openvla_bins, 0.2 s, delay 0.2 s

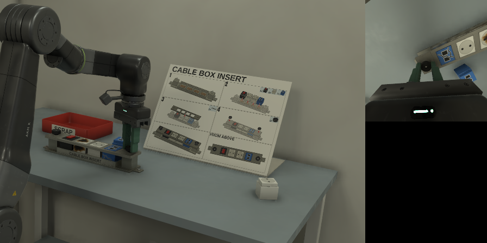R -149 71 1446, -8 97 25, -67 -23 71, 25. Base. Camera 1352, 8 -97 -24

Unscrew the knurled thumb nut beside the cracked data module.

128 128 128 128 128 128 81 128 128 128
